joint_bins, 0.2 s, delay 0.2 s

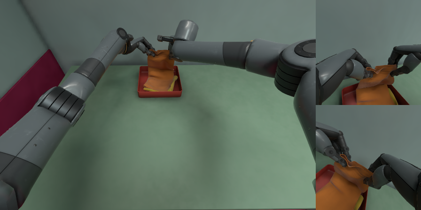R joints 90 38 -96 69 58 -41 79, 804 -64 149, 20 15 -97, 98 -8 19, 0, tips 16 35 124, 24 50 125, 6 50 125, -13 48 121. L joints 67 19 -25 41 83 -43 9, 819 25 151, 3 -77 -64, -98 12 -19, 0, tips 16 -40 125, 24 -52 126, 6 -53 126, -13 -48 121. Torso joints 584. Base. Head 0 49. Camera 128 0 536, 66 0 -75, 0 -100 0

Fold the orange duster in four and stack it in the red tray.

125 131 128 134 115 128 139 0 128 128 128 128 128 128 128 128 128 128 128 128 121 130 127 138 125 131 130 0 128 128 128 128 128 128 128 128 128 128 128 128 128 128 128 128 128 128
